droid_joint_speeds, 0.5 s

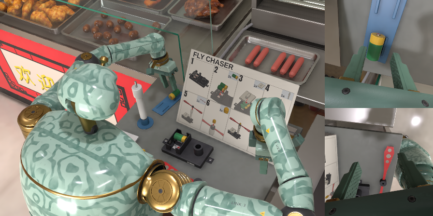R joints 137 85 -108 127 -122 128 -112, 362 -378 1030, 0 0 -100, -94 -34 0, 60. L joints 96 19 -100 47 134 -89 44, 645 161 858, -4 -23 -97, 13 96 -23, 40. Torso joints 266. Base. Camera -341 -650 2062, 52 46 -72, 55 -82 -13

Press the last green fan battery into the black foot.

[0.00, 0.00, 0.00, 0.00, 0.00, 0.00, 0.00, 0.45, -0.04, -0.03, 0.01, -0.04, -0.03, 0.04, -0.02, 0.61, 0.000, 0.000, 0.000, 0.000]
